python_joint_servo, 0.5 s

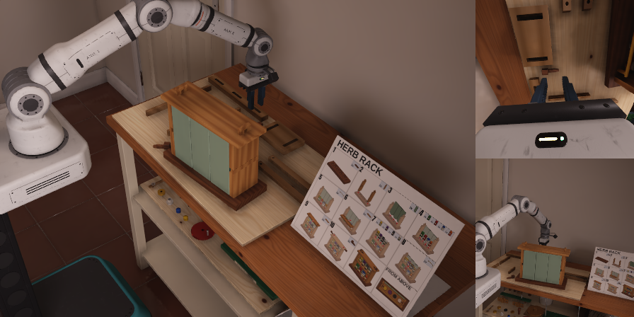R joints 12 60 64 -1 58 78, 730 -150 135, -3 -1 -100, -100 0 3, 30. Torso joints 598. Base. Camera -328 -1443 1310, 46 61 -65, 80 -61 0
arm.servo_j([0.216, 1.050, 1.116, -0.017, 1.008, 1.359])
arm.gripper.move(0.030)
torso.move(0.598)
base.move(0.000, 0.000, 0.000)

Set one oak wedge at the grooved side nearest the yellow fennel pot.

arm.servo_j([0.192, 1.204, 0.986, -0.008, 0.949, 1.402])
